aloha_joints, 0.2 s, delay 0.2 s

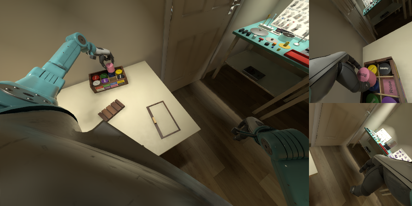R joints 23 33 -33 126 11 -93 48, 445 -200 142, 1 0 -100, 99 -10 1, 33, tips 16 14 124, 15 79 125, 6 44 74. L joints 26 58 1 60 71 -61 -33, 486 619 138, 0 0 -100, -100 4 0, 28, tips 15 -17 124, 15 -76 125, 7 -45 64. Torso joints 327. Base. Head 31 57. Camera 120 36 619, 46 28 -84, 52 -85 0
[0.460, 1.006, 0.024, 1.040, 1.240, -1.068, -0.577, 0.29, 0.015, -0.017, 0.124, 0.015, -0.076, 0.125, 0.007, -0.045, 0.064, 0.400, 0.570, -0.571, 2.203, 0.192, -1.618, 0.836, 0.34, 0.016, 0.014, 0.124, 0.015, 0.079, 0.125, 0.006, 0.044, 0.074, 0.327, 0.000, 0.000, 0.000, 0.549, 0.999]

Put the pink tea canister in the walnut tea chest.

[0.456, 1.007, 0.026, 1.045, 1.240, -1.068, -0.574, 0.13, 0.016, -0.030, 0.122, 0.016, -0.063, 0.123, 0.007, -0.045, 0.064, 0.399, 0.571, -0.571, 2.204, 0.193, -1.617, 0.836, 0.34, 0.016, 0.014, 0.124, 0.015, 0.079, 0.125, 0.006, 0.044, 0.074, 0.327, -0.013, -0.004, -0.008, 0.549, 0.999]
